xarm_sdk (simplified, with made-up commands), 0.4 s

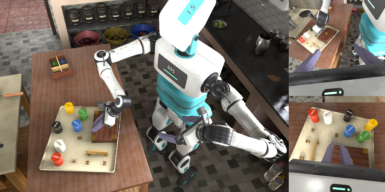R 545 -120 107, 49 -36 -79, -59 -80 1, 24. L 340 234 337, 2 -76 -65, -100 -3 0, 128. Base. Camera 819 601 1164, -44 -52 -74, -79 62 3
right.set_servo_cartesian([545.1, -120.2, 107.5, 179.6, -37.4, -36.2])
right.set_gripper_position(159)
left.set_servo_cartesian([339.8, 234.3, 336.8, 180.0, -49.3, -88.1])
left.set_gripper_position(850)
base.move(0.0, 0.0, 0.0)

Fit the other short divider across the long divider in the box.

right.set_servo_cartesian([554.4, -20.5, 104.5, 180.0, -37.2, -39.9])
left.set_servo_cartesian([339.9, 234.4, 336.8, 180.0, -49.4, -88.1])
